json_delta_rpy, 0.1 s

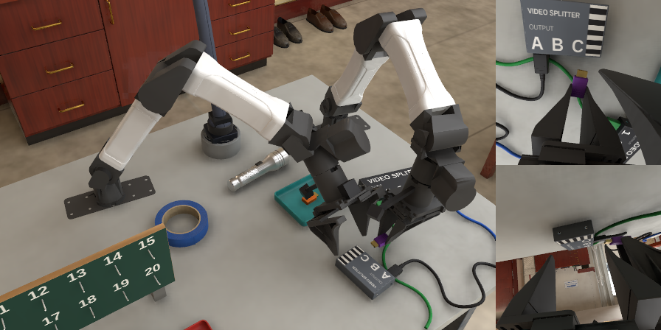R 428 98 53, 74 18 -65, -22 98 2, 75. L 444 176 44, 1 -14 -99, -100 -9 0, 19. Camera 891 -326 791, -68 30 -67, 41 91 0

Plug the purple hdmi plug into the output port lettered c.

{"right": {"position": {"x": 0.5, "y": -0.7, "z": -2.0}, "rotation": {"roll": -0.1, "pitch": 0.1, "yaw": -0.3}, "grip": 0.99}, "left": {"position": {"x": -0.2, "y": 0.3, "z": -0.7}, "rotation": {"roll": 0.1, "pitch": 0.0, "yaw": 0.3}, "grip": 0.12}}
